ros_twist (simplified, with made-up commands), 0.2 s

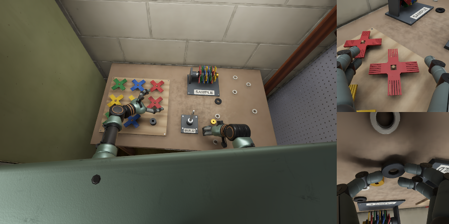R 362 -251 4, 38 18 -91, -21 97 10, 28, tips 0 -25 130, 12 25 132, -12 15 128. L 532 46 52, 53 -70 -47, -82 -56 -9, 113, tips 0 66 145, 12 -65 146, -12 -64 147. Base. Head -4 66. Camera 112 -5 809, 41 -3 -91, -7 -100 0

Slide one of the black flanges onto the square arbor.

right_twist: {linear: {x: 0.001, y: 0.001, z: 0.125}, angular: {x: 0.00, y: 0.01, z: 0.29}}
right_gripper: {position: 0.012}
right_thumb: {thumb_x: 0.000, thumb_y: 0.007, thumb_z: -0.004}
right_index: {index_x: 0.000, index_y: -0.006, index_z: -0.004}
right_middle: {middle_x: 0.000, middle_y: -0.005, middle_z: -0.002}
left_twist: {linear: {x: 0.000, y: 0.000, z: 0.000}, angular: {x: 0.00, y: 0.00, z: 0.00}}
left_gripper: {position: 0.114}
left_thumb: {thumb_x: 0.000, thumb_y: 0.000, thumb_z: 0.000}
left_index: {index_x: 0.000, index_y: 0.000, index_z: 0.000}
left_middle: {middle_x: 0.000, middle_y: 0.000, middle_z: 0.000}
cmd_vel: {linear: {x: 0.000, y: 0.000}, angular: {z: 0.00}}
head: {pan: 0.00, tilt: 0.00}
